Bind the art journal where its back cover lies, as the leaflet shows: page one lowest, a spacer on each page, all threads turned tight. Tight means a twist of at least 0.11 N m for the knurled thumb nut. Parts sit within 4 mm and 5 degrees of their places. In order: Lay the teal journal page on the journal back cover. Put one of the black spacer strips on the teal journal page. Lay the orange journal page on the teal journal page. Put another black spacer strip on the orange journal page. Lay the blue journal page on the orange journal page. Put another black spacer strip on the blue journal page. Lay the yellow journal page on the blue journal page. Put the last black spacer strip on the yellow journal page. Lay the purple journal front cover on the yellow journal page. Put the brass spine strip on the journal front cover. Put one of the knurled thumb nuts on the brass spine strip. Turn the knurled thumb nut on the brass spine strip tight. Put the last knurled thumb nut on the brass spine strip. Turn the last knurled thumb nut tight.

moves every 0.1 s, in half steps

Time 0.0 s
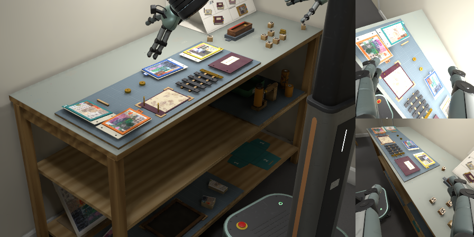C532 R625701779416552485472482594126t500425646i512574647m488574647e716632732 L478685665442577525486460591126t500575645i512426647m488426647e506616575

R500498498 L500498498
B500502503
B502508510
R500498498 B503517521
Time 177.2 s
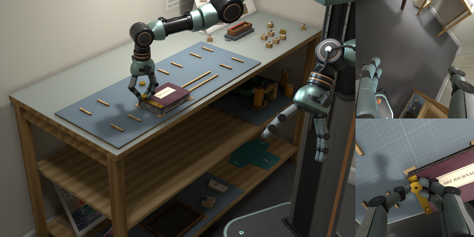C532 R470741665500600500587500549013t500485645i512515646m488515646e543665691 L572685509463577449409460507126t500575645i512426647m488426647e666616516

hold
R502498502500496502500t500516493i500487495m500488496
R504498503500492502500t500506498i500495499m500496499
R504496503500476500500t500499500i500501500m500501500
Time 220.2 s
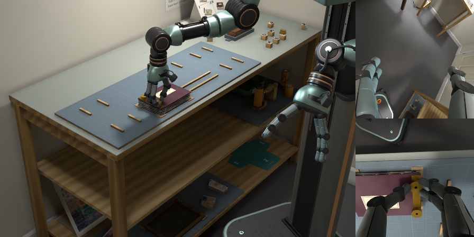C532 R484741654500600500428500430013t500485644i512515645m488514645e556669686 L572685509463577449409460506126t500575645i512426647m488426647e666616516

R504498499500626500500
R502498498500624500500
R502498498500622500500
R502498498500624500500
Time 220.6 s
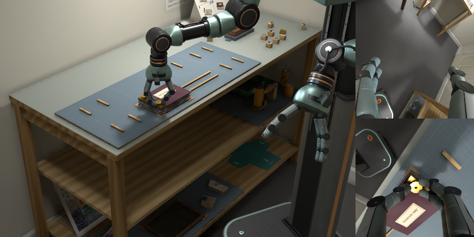C532 R485741654500600500400500510013t500485644i512515646m488514645e557669686 L572685509463577449409460506126t500575645i512426647m488426647e666616516

R500498498500626500500
R500498498500624500500
R500498498500622500500
R500498500500626500500
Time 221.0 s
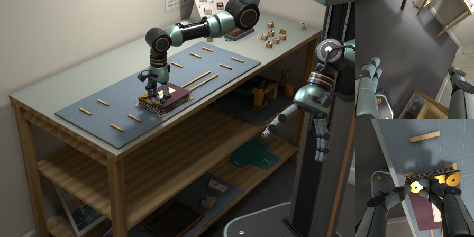C532 R485741653500600500443500582013t500485644i512515646m488514645e556669685 L572685509463577449409460506126t500575645i512426647m488426647e666616516

R498498500500624500500
R498498500500624500500
R498498502500626500500
R500498502500624502500
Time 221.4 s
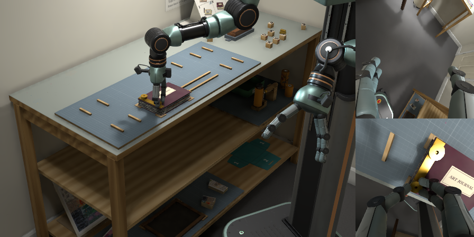C532 R484741653500600500527500596013t500485644i512515646m488514645e556669685 L572685509463577449409460506126t500575645i512426647m488426647e666616516

R500498502500622502500
R500498502500616500500
R500498502498582500500
R502498502498544500500
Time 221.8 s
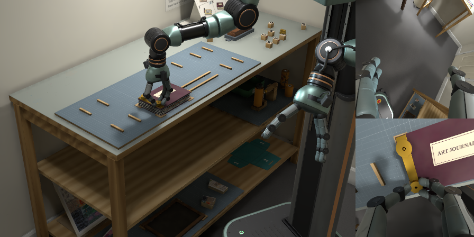C532 R484741653500600500582500557013t500485644i512515646m488514645e556669685 L572685509463577449409460506126t500575645i512426647m488426647e666616516

R502498502500516500500
hold
hold
R502498502500496500500t500515493i500488495m500490496
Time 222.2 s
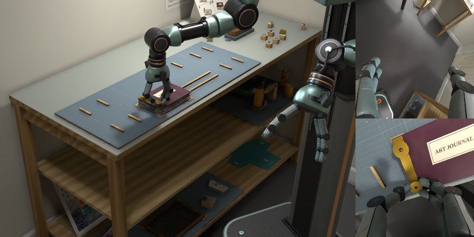C532 R484741653500600500584500554013t500485644i512515646m488514645e556669685 L572685509463577449409460506126t500575645i512426647m488426647e666616516

R502498502500490500500t500505498i500496499m500497499
R502496502498476500500t500499500i500501500m500501500
R502496502498458502500t500498500i500502500m500502500
R502498500500428502500t500497500i500503500m500503500
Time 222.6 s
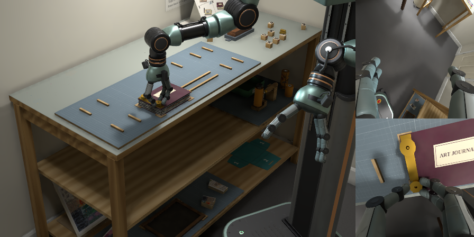C532 R484740653500600499570500571018t500482644i512518646m488516645e556669685 L572685509463577449409460506126t500575645i512426647m488426647e666616516

R504498501500400502500i500503500m500503500
R504498503500384500500t500498500m500503500
R502498502500384500500
R502500502500384500500
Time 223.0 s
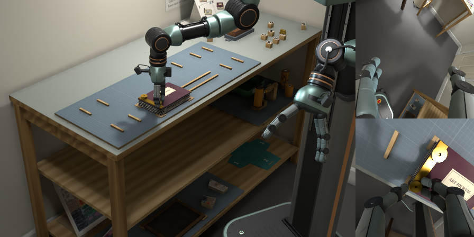C532 R484740653500600500498500600023t500480644i512520646m488519646e556669685 L572685509463577449409460506126t500575645i512426647m488426647e666616516

R504500503500384500500t500499500i500501500m500502500
R503500505500384500500t500498500
R504498503500384500500t500498501i500502501m500502501
R503498505500382500500t500498501i500502500
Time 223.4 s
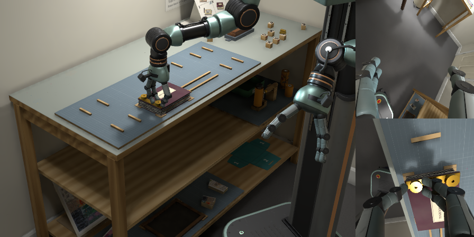C532 R485740653500600500426500567026t500478645i512521647m488521646e557669685 L572685509463577449409460506126t500575645i512426647m488426647e666616516

R503498505498384500500t500498501
R501498504498382500500i500501500m500501500
R499498504500382500500
R499498504500384502500
